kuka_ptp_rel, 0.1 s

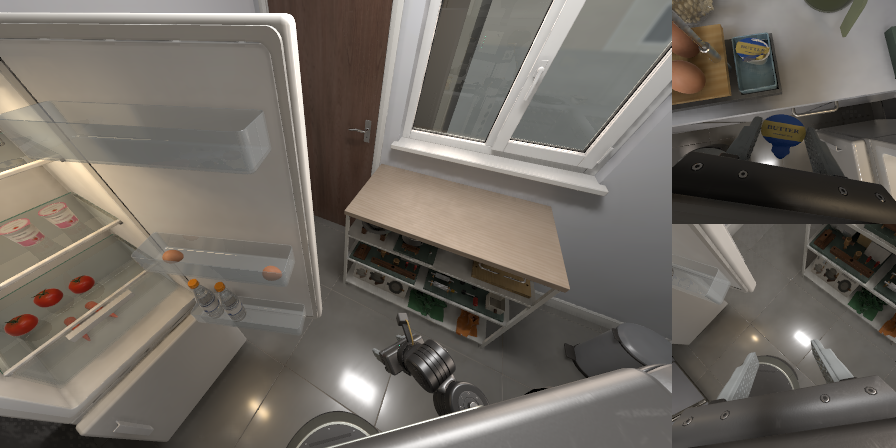R joints -27 11 -12 130 -7 -72 9, 319 -208 261, 47 11 -87, 25 -97 2, 73. L joints -21 17 43 95 39 -91 40, 100 687 226, -27 33 -90, 87 49 -8, 60. Torso joints 924. Base. Camera 131 -15 975, 70 -14 -70, -19 -98 0

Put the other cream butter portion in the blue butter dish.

R: PTP_REL {A1 0.02, A2 0.02, A3 0.01, A4 -0.01, A5 -0.08, A6 0.00, A7 0.10}
L: PTP_REL {A1 0.86, A2 -0.28, A3 5.16, A4 -1.85, A5 0.64, A6 0.59, A7 -0.41}
L: GRIP(58.8)
